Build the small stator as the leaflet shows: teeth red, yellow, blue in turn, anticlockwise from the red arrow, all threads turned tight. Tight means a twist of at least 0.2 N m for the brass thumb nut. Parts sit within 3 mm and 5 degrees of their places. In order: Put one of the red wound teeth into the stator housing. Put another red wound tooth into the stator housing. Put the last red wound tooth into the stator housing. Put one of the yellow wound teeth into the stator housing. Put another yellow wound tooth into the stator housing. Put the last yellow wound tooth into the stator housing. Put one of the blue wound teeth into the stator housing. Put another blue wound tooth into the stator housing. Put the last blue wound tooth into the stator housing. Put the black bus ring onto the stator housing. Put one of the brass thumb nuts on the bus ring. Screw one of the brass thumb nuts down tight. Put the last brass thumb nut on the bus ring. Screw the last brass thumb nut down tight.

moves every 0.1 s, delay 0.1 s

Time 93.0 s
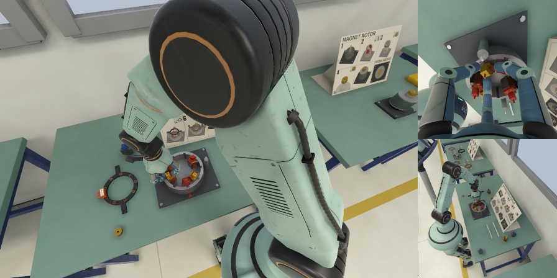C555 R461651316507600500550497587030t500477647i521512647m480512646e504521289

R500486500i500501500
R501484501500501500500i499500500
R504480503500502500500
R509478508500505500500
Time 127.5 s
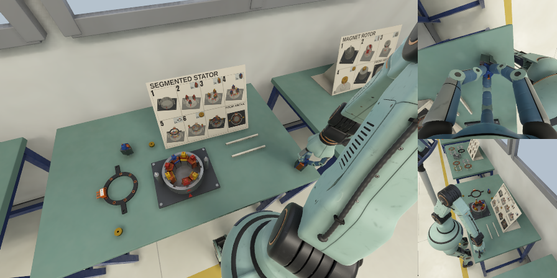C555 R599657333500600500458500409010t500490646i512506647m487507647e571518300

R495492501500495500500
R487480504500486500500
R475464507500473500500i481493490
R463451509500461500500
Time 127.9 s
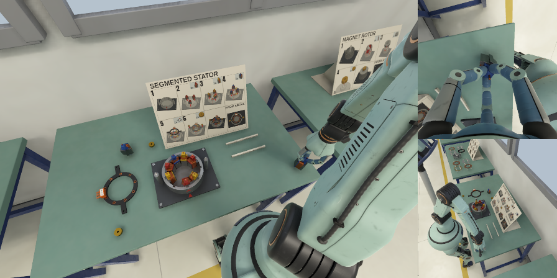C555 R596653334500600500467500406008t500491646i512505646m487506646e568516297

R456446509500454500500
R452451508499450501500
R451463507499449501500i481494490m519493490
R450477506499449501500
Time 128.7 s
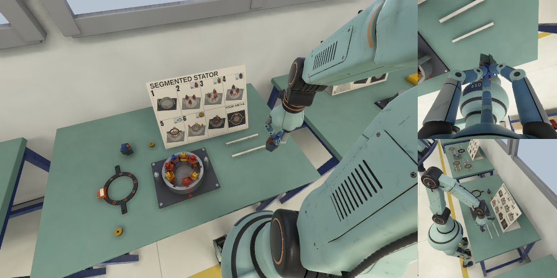C555 R556626339501600500590499456008t500492645i512506647m487506647e547506274

R447500496499448501500
R448499493499448501500
R448499491499448502500
R449500489499449502500
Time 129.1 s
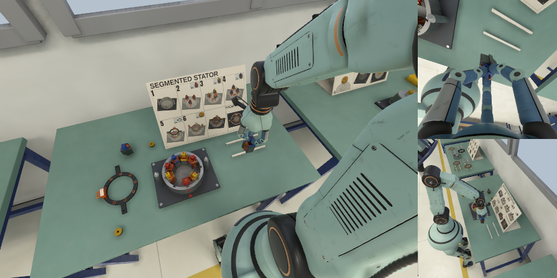C555 R534626337502600500595498532008t500492645i512506647m487506647e544505272

R449500488499449501500
R449499486500449501500
R450499483499449501500
R452500480499448501500
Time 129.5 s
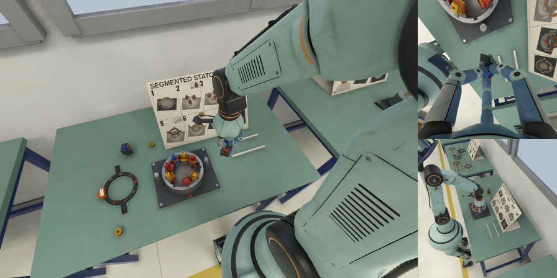C555 R512625332501600501546499589008t500492645i512506647m487506647e541506272

R453500479499448501500t500508496i480495490m520494489
R453499478499448501500
R454500476499449501500
R455500474499449501500
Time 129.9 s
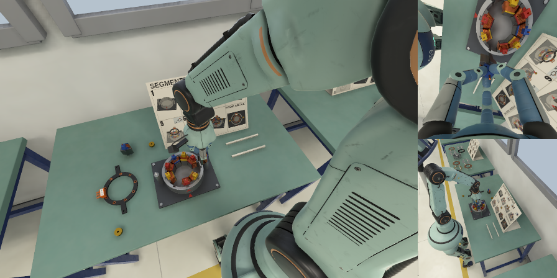C555 R491625323501600500470500595008t500492645i512506647m487506647e536506273

R459500474499451501500
R466505477499457500500
R475513483499468500500
R484521489499481501500
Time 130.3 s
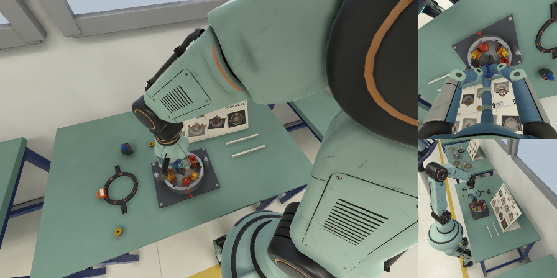C555 R474626312501600500415501552008t500492645i512506647m487506647e529508275

R493526495500492501500
R499524499
R500516500t500506497i480495489m520495489
R500507500
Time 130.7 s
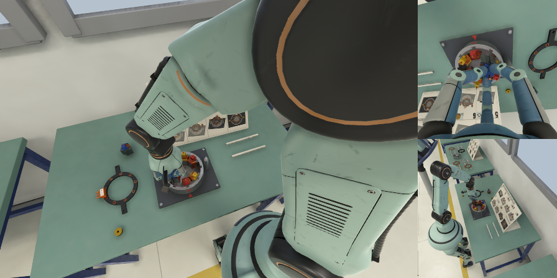C555 R470638309501600500407501536008t500492645i512506647m487507647e520511279

hold
Ri479495489
hold
hold
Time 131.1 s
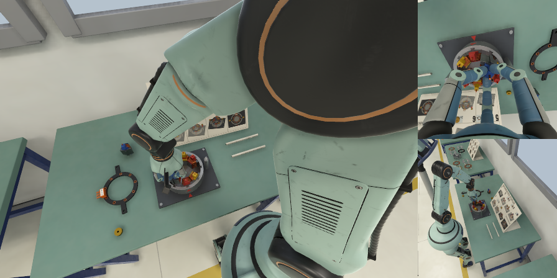C555 R470639309501600500407500536008t500492646i512506647m487507647e520511279

Rm521495489
hold
Rm521495488
hold
Rt500505497
hold
R500500499500500501500i479496488
R501501499500500502500
R502502499500500503500
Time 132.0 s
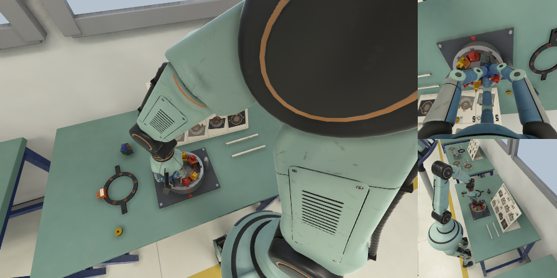C555 R470639309499600500407499536008t500492645i512506647m487507647e521511279

R502504498t500505498
R501506498500500501500
R500507500500500501500
R500506500
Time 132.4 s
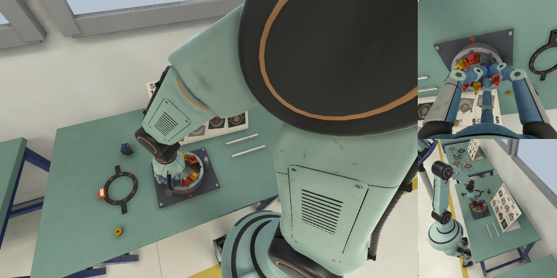C555 R470641308497600500407497536008t500492646i512506647m487507646e520511280

R500504500
hold
Rt500504498m522495488
hold
hold
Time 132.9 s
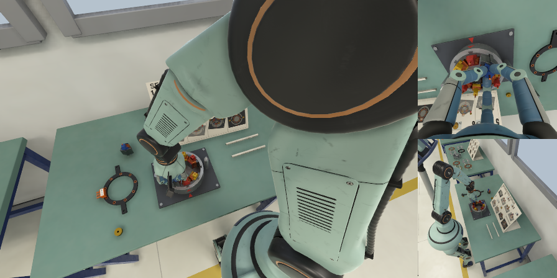C555 R470643308497600500407497536008t500492646i512506647m487507646e519512281

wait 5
R500500500501500499500
hold
R500501499
R500502500
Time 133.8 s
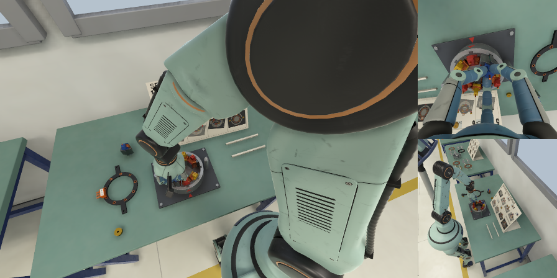C555 R470643308497600501407497536008t500492646i512506647m487507646e519512280

R501502500
R500502500
R500504500
R500505500
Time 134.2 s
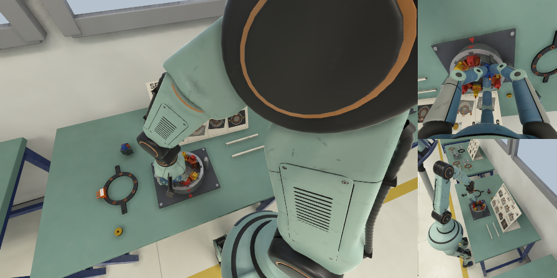C555 R470644308497600501407497536008t500492646i512506647m487507646e518512281

R500505500
R500504500
R500504500
R500504500
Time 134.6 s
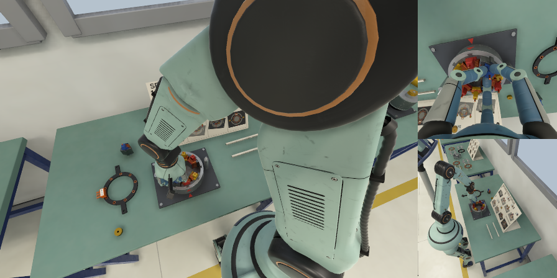C555 R470647308498600501407497536008t500492646i512506647m487507646e516513282

R500504500
R500505500
R500505500
R500504500
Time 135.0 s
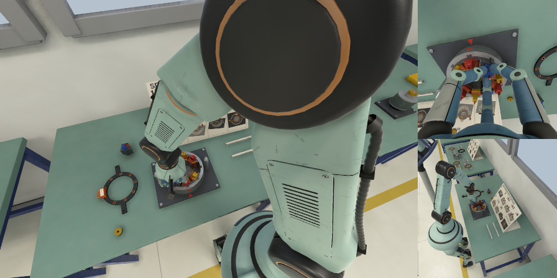C555 R470650308498600501407497536008t500492646i512506647m487507646e514515284

R500504500
R500505500
R500505500
R500504500
